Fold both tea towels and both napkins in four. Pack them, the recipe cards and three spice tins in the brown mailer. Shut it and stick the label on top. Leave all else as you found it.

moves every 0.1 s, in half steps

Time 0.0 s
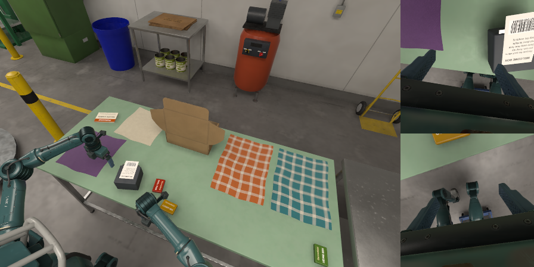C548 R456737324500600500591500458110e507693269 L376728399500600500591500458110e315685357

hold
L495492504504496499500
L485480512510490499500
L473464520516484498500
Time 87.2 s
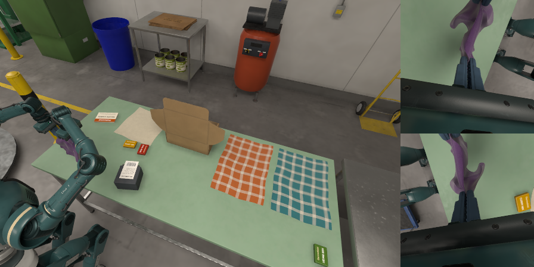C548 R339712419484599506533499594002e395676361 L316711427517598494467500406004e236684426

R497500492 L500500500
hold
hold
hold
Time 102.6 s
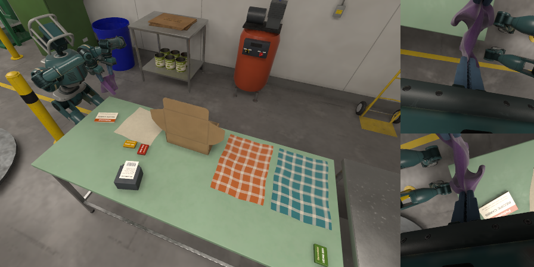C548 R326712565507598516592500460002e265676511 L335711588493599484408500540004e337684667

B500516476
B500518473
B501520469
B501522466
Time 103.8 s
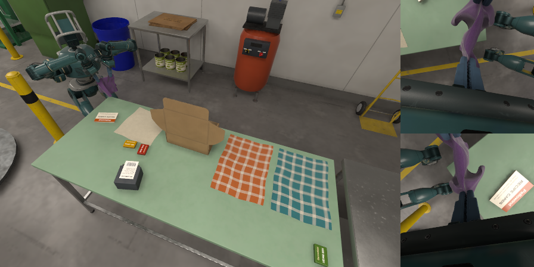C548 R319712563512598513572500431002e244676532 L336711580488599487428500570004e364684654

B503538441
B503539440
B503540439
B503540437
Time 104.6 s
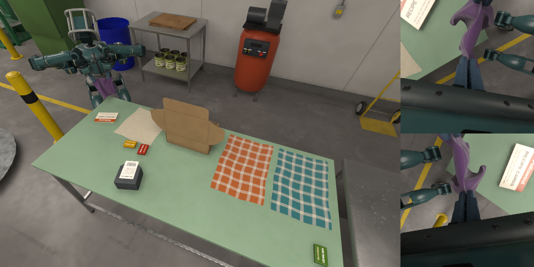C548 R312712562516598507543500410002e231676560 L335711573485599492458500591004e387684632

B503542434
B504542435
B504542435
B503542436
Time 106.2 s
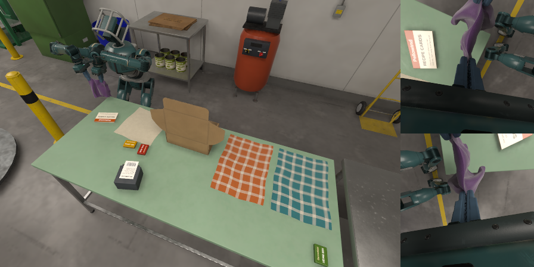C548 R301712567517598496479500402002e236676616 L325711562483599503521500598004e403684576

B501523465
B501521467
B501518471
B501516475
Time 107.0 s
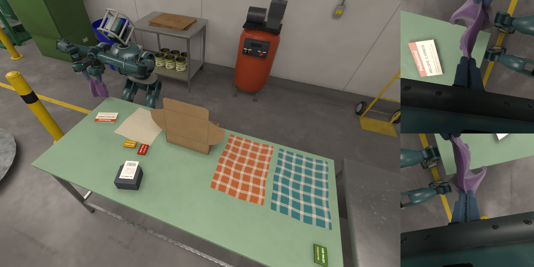C548 R299712570516598494465500406002e242676627 L322711561484599506535500594004e401684563

B500504495
B500502498
B501505500
B504512500
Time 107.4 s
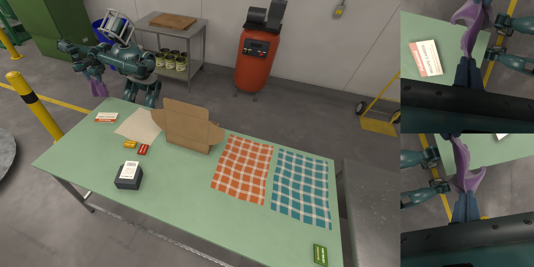C548 R300712569516598494465500406002e243676628 L323711560484599506535500594004e401684562

B506520500
B507527499
B508531499
B509534499
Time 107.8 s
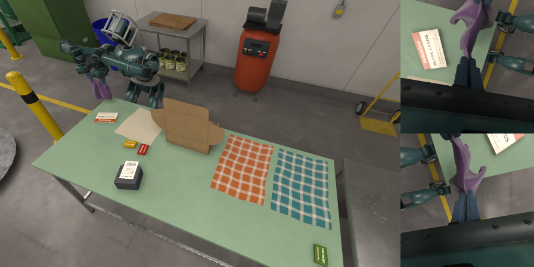C548 R309712562516598494465500406002e251676622 L333711554484599506536500593004e410684556

B509534500
B508533500
B508529500
B506524500
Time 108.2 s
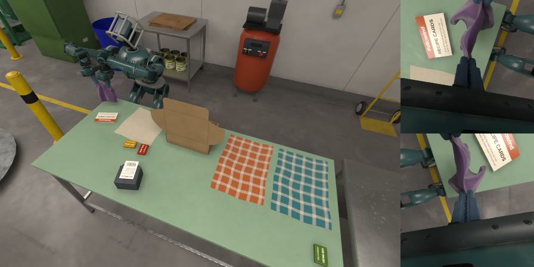C548 R321712554516599494465500406002e262676614 L344711545484598506536500593004e421684548

B505517500
B502509500
hold
hold
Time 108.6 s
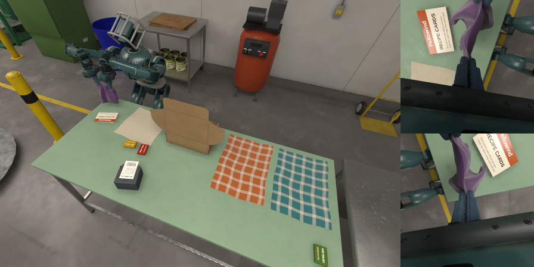C548 R323712552516599494465500406002e267676611 L346711543484598506536500593004e425684545

hold
hold
hold
hold
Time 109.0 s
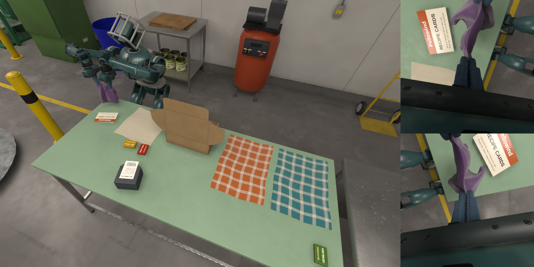C548 R323712552516598494465500406002e266676611 L346711544484598506536500593004e425684545

hold
hold
hold
hold
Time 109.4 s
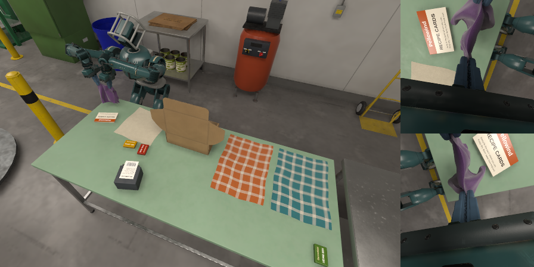C548 R323712552516598494465500406002e266676611 L346711543484598506536500593004e425684545

hold
R490502491 L490504491
R479506482 L478506480
R469514471 L469514471
R463518466 L463520468
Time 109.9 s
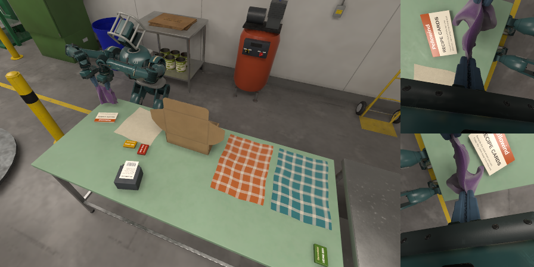C548 R319713549516599494465500406002e266677610 L343712540484599506536500593004e421685545

R463524466 L465524468
R466528470 L466528470
R471532472 L469530473
R474532475 L472534476
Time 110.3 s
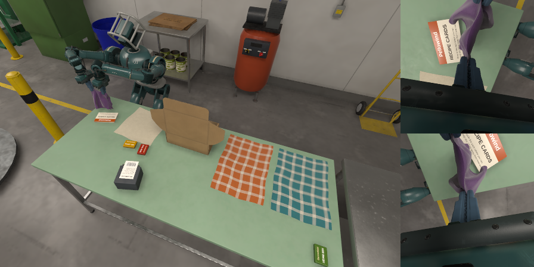C548 R312719542516599494465501406002e265681608 L336718534484599506536500593004e414687544

R478538478 L478540478
R481544481 L481544481
R488542496 L490540495e499514496
R498534511 L498532511e509510497
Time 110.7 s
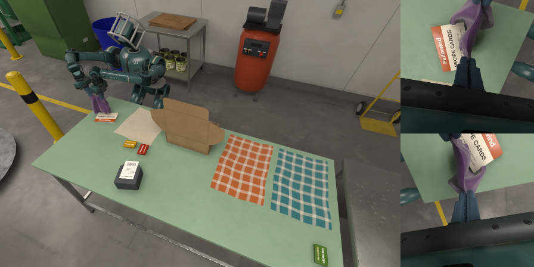C548 R309727539516599495465501406002e264685608 L332726530484599506536500593004e411691543

R509524533 L511524532e521508495
R518522545 L518522545e530510494
R521520554 L523520553e532506495
R524520555 L524520555e530506496
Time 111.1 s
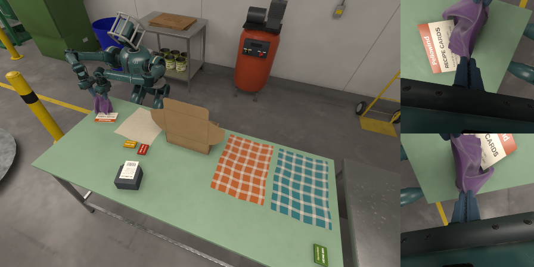C548 R311732547516599494465500406002e259687612 L335731539484599505536501593004e417693542

R520522552 L522522552502500499500e528508496
R518526545 L518524545e522510496
R515530542 L516528541e518508498
R516530541 L516530541e518508498
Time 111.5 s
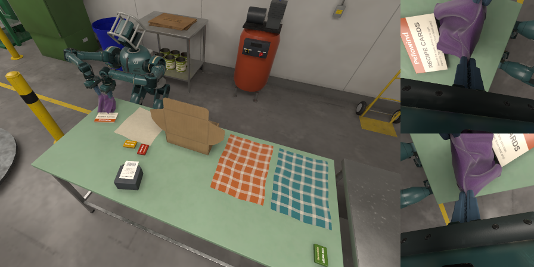C548 R315737557516599494465500406002e255688616 L339736548484598506535500594004e421695542

R515532542 L518532540e516514497
R515534542 L516534539e516514497
R514536540 L515534537
R515534537 L515534537
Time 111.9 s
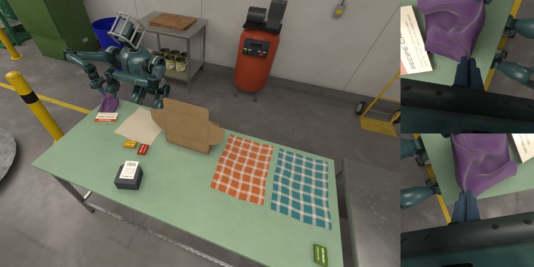C548 R318744566516599494465500406002e253690619 L342743557484599506535500594004e424697541

R514534535 L515536537
R512536534 L514538535
R512540534 L514538533
R511540532 L511538532
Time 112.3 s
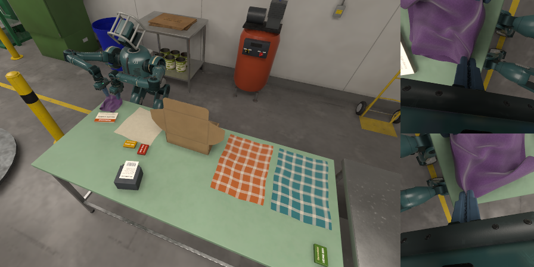C548 R321752573516598494465500406002e251692620 L345751564484599506535500594004e426700541

R513536530e495506504 L510538528
R511534524e501484504 L511536524
R509526518e510464503 L509528518
R505520513502502499500e514456504 L505520515
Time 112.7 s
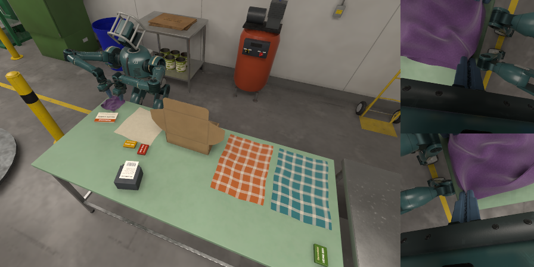C548 R323759578516598494465500406002e251690621 L347758569484599506536500593004e426704540

R501510508e510470503 L503510508
hold
hold
hold
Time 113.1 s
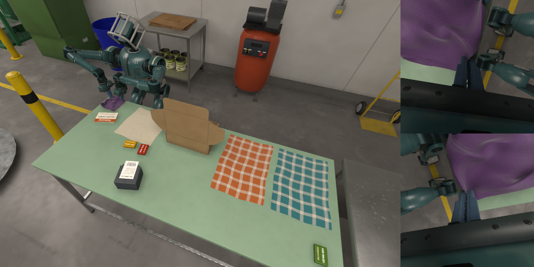C548 R324760579516598494464500407002e253686621 L347759570484599506535500594004e426704540

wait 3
R500498500500500500518 L500498500500500500516
R500496500 L500496500
hold
hold
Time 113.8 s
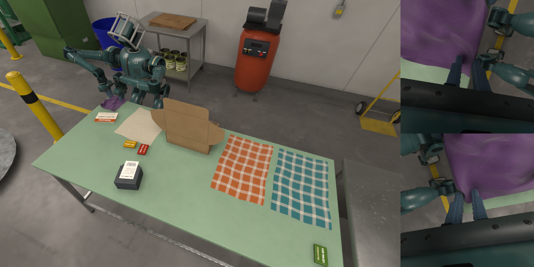C548 R324759579516598494464500407020e253686621 L347759570484599506535500594020e426704540

L499498498
hold
hold
hold
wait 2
